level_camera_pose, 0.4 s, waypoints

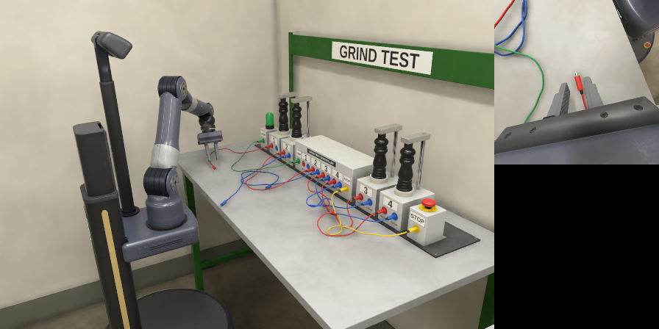R -190 678 1820, 14 90 -42, -95 0 -32, 28. Base. Camera 1581, -2 37 93, 100 5 0
R453670705514590458405500468028 B500500500

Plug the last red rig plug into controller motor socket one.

R453679705514590459406500467028
